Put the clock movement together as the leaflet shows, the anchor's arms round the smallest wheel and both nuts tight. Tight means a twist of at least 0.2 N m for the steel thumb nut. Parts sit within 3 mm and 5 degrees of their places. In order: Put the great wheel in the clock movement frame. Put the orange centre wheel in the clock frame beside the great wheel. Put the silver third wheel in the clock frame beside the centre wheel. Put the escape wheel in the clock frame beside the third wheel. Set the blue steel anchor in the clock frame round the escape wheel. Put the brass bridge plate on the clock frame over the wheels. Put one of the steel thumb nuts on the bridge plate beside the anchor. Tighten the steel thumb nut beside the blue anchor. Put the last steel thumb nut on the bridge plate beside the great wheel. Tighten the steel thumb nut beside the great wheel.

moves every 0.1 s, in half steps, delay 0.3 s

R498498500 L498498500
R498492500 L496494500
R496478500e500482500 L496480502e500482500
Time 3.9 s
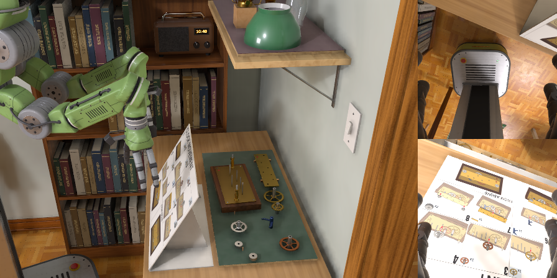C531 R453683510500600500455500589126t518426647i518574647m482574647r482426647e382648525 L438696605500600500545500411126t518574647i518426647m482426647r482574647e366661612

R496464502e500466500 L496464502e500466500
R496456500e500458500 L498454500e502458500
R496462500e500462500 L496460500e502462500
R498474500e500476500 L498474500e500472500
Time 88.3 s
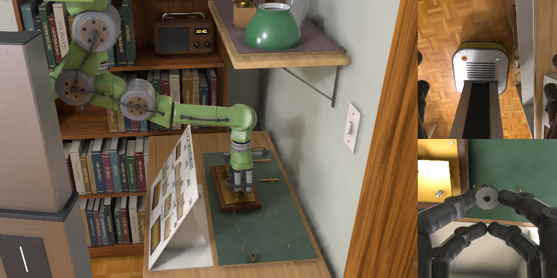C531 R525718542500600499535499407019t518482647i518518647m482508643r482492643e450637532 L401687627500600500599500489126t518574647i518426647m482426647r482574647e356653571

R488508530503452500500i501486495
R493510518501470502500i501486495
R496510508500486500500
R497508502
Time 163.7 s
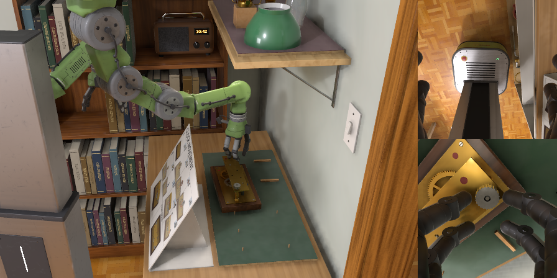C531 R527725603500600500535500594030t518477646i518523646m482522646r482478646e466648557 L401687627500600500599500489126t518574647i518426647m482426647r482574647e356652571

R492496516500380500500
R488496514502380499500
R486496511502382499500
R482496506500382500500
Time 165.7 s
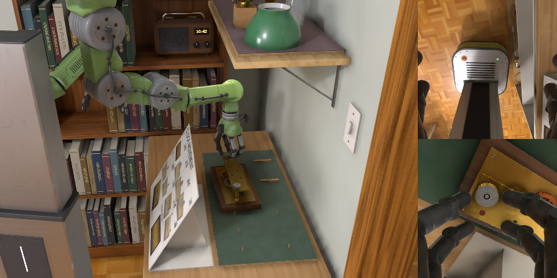C531 R520724601500600500578500437030t518477646i518523646m482522646r482478646e462639555 L401687627500600500599500489126t518574647i518426647m482426647r482574647e356652571

hold
hold
hold
Rt500505500i500495500m500495500r500505500
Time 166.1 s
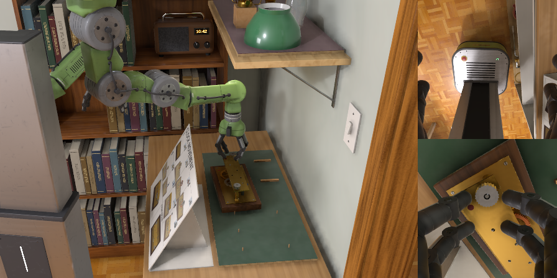C531 R521724601500600500595500470030t518477646i518523646m482522646r482478646e463638555 L401687627500600500599500489126t518574647i518426647m482426647r482574647e356652571

Rt500510500i500490500m500490500r500510500
Rt500511500i500489500m500489500r500511500
Rt500503499i500495499m500495499r500505499
Rt500504498i500493497m500495497r500505497
Rt500507497i500489496m500492497r500508497
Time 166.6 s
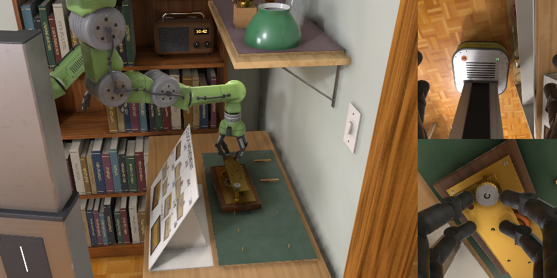C531 R521724601500600500595500469018t518483647i518517646m482517646r482483646e463638555 L401687627500600500599500489126t518574647i518426647m482426647r482574647e356652571

R494504499500514500500t500507498
R491512502500540500500t500506498i500490497m500493498r500507498
R486516505500568500500t500506498i500489496m500495498r500505498
R485516507498592501500t501507498i500488496m500494498r500506498
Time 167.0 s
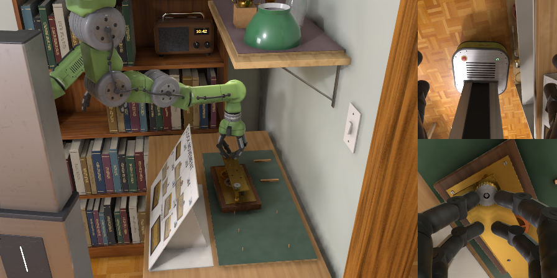C531 R522723601500600500595500468009t518488645i518513645m482509644r482491644e463638555 L401687627500600500599500489126t518574647i518426647m482426647r482574647e356652571

R486516511498606501500t501508497i500487495m500493497r500507497
R488516514498612501500t501509497i500485495m500492497r500508497
R491516515500612503500t501510497i500484494m500491496r500509496
R495516516500612503500t501510496i500482493m500490495r500510495
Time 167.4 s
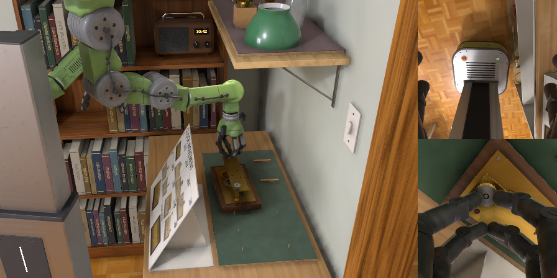C531 R520723602501600501565500424009t518488645i518513645m482506644r482494644e461640555 L400687627500600500599500489126t518574647i518426647m482426647r482574647e356652571

R499516516500610503500t501511495i500481492m500489494r500511494
R502516516500610503500t501512495i500479492m500488494r500512494
R505516514501612504500i500478490m500487493r500513493
R510516513501612504500t501513494i500477490m500486493r500514493
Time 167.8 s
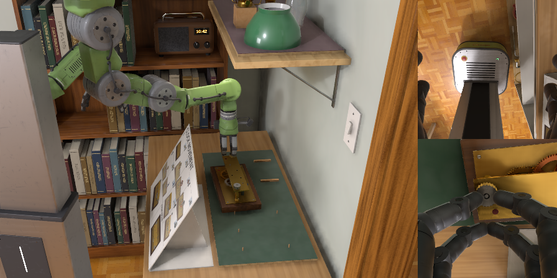C531 R518723606502600500489501401009t518489645i518514645m482506644r482494644e461643557 L400687627500600500599500489126t518574647i518426647m482426647r482574647e356652571

R512516509502610503500t500514493i500476489m500485492r500515492
R512516506501610502500t500515493i500474488m500484491r500516491
R515516503501612502500i500473487m500483490r500518490
R516516501501612502500t501517492i500472487m500481490r500519490
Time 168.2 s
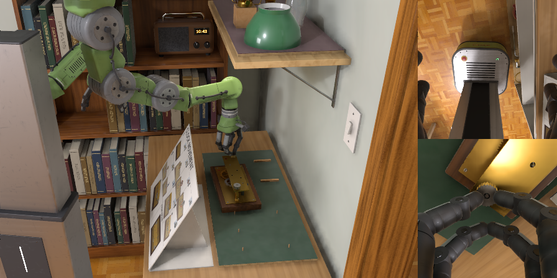C531 R520723609501600500420500440009t518489645i518514645m482505643r482494643e464643560 L400687627500600500599500489126t518574647i518426647m482426647r482574647e356652571

R515516496503610500500i500471486m500481489r500520489
R514516492503610500500t500518491i500470485m500480488r500521488
R513516487503612500500
R511516484501612502500
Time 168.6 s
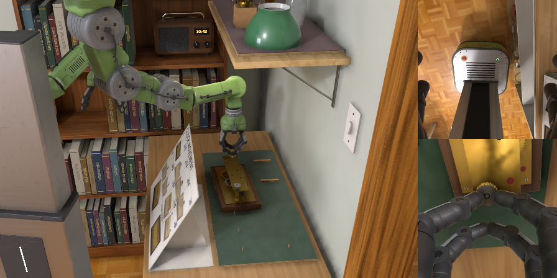C531 R524723610500600499401500517009t518489645i518514645m482505643r482495643e467644561 L401687627500600500599500489126t518574647i518426647m482426647r482574647e356652571

R508516484500602500500
R503516485500584500500
R500516487502570499500
R500516487502564499500
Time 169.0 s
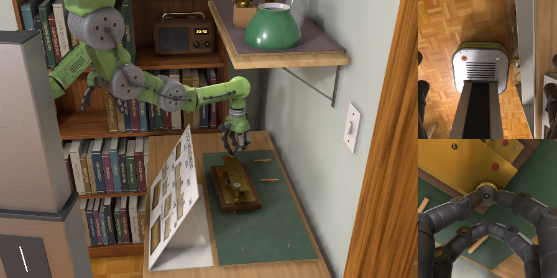C531 R527724608500600500444500583009t518489645i518514645m482505643r482495643e469645561 L401687627500600500599500489126t518574647i518426647m482426647r482574647e356652571

R499516486500562500500
R497516487499562498500
R497516487499562498500
R495516486500562500500
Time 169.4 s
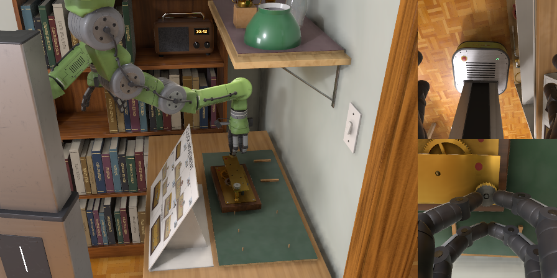C531 R527724606499600500491500600009t517488645i518513646m482505643r482495643e468646559 L401687627500600500599500489126t518574647i518426647m482426647r482574647e356652571

R495516486500562500500
R493516485499562498500
R492516486499562498500
R490516487499562498500
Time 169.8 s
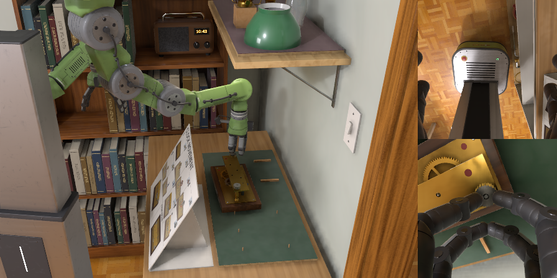C531 R527724604499600501535500594009t516488645i518513645m482505643r482495643e467648558 L401687627500600500599500489126t518574647i518426647m482426647r482574647e356652571

R491516489497556500500
R491516489497544500500
R493516491497530500500
hold
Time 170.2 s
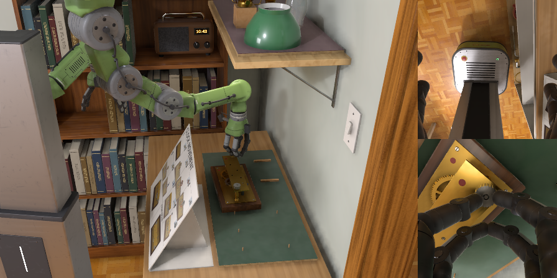C531 R526724602500600501571499571009t516488645i518513645m482505643r482495643e465650556 L401687627500600500599500489126t518574647i518426647m482426647r482574647e356652571

hold
R495516494497504500500i500472485m500480489r500520489
hold
hold
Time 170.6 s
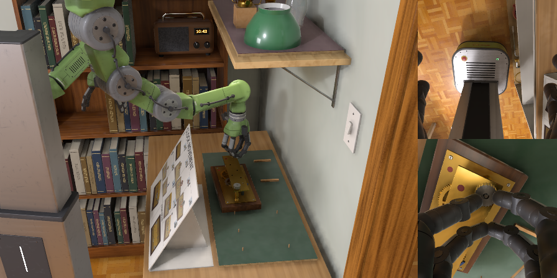C531 R526724602500600501581499558009t515488645i518513646m482505643r482495643e465650556 L401687627500600500599500489126t518574647i518426647m482426647r482574647e356652571

R495512496t502516492i500474487m500483490r500517490
R495508496t502507497i500486494m500495497r500505497
R496500495t501497500i500501499m500509502r500491502
R494492495t501493501i500506501m500514503r500486503
R495480496t502492501i500507501e496492498
R494466499t502494501m500508502r500492502e497488500
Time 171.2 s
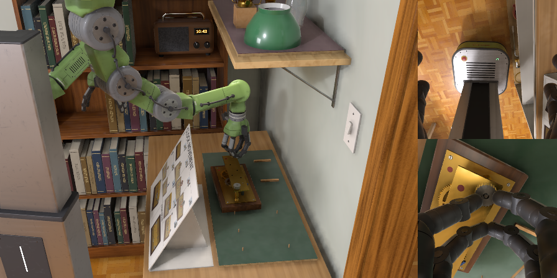C531 R526724602500600501582500558009t516488645i518513646m482506643r482494643e464650555 L401687627500600500599500489126t518574647i518426647m482426647r482574647e356652571

R486446505t502498501e494486502
R475432514500496500500t501497501i500504501m500504501r500496501
R456432532500492500500t500492500i500509500m500509500r500491500
R437442546500490500500t500487500i500513500m500514500r500486500
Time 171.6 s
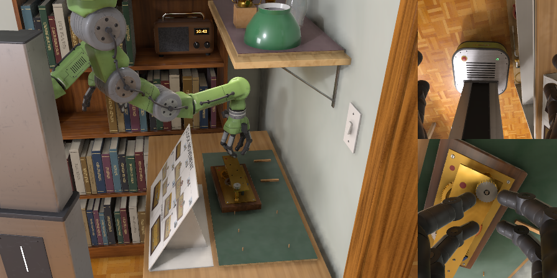C531 R525719602500600500582500557023t518480646i518519646m482518646r482482646e463649555 L401687627500600500599500489126t518574647i518426647m482426647r482574647e356652571

R421454559498488501500
R415462563498486501500
R418470561498486501500
R428474554501488502500
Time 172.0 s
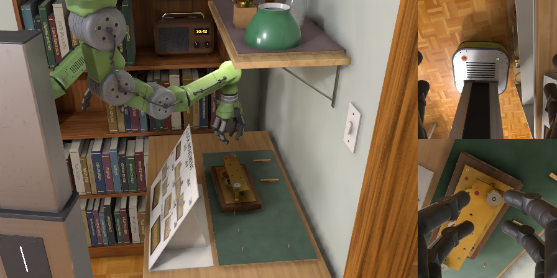C531 R515706609501600500579499562042t518471647i518529647m482528647r482472647e457648557 L401687627500600500599500489126t518574647i518426647m482426647r482574647e356652571

R444482539501492502500
R463486524501494502500
R478492514
R488494507
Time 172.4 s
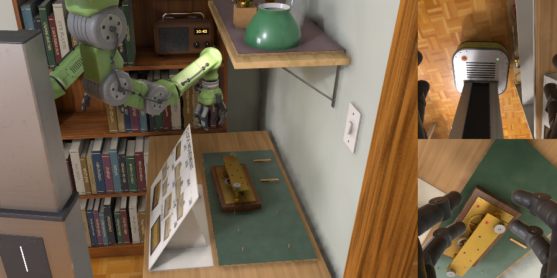C531 R499700622501600500573500569050t518467647i518533647m482533646r482467646e452647560 L401687627500600500599500489126t518574647i518426647m482426647r482574647e356652571

hold
R497498500
hold
hold
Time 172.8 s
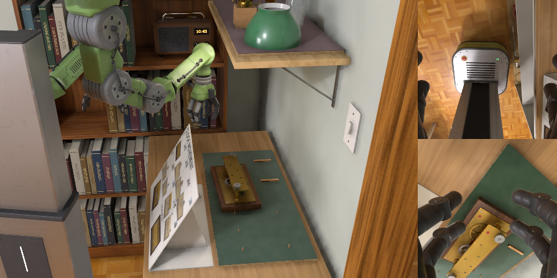C531 R495699625500600500571500570050t518467647i518533647m482533646r482467646e451646561 L401687627500600500599500489126t518574647i518426647m482426647r482574647e356652571

hold
hold
hold
hold
